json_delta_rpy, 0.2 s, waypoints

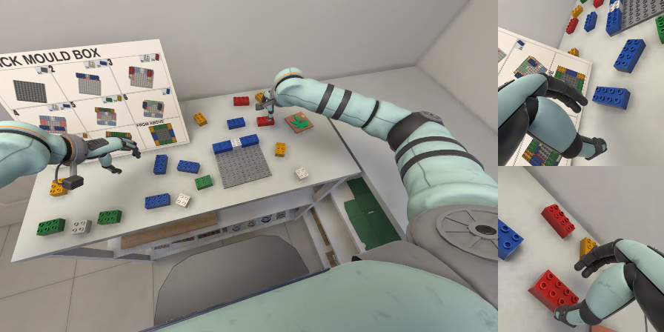R 585 -230 54, 0 0 -100, 100 -8 0, 50, tips 13 8 104, 20 70 105, 5 71 105. L 464 220 87, 0 0 -100, -70 71 0, 46, tips 13 -10 104, 20 -69 105, 6 -69 106. Base. Head -15 53. Camera 140 -20 528, 46 -16 -87, -26 -96 4

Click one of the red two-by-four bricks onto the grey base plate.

{"right": {"position": {"x": -0.1, "y": 0.2, "z": -3.9}, "rotation": {"roll": -0.1, "pitch": 0.0, "yaw": -0.3}, "thumb": {"thumb_x": 0.0, "thumb_y": 0.9, "thumb_z": 0.0}, "index": {"index_x": 0.0, "index_y": 0.2, "index_z": 0.0}, "middle": {"middle_x": 0.0, "middle_y": 0.2, "middle_z": 0.0}}, "left": {"position": {"x": 0.1, "y": -0.1, "z": -0.2}, "thumb": {"thumb_x": -0.4, "thumb_y": 0.5, "thumb_z": 0.0}, "index": {"index_x": 0.0, "index_y": 0.2, "index_z": 0.0}, "middle": {"middle_x": 0.0, "middle_y": 0.0, "middle_z": -0.5}}, "base": {"forward": 0.0, "left": -0.1, "turn_left": 0.0}}
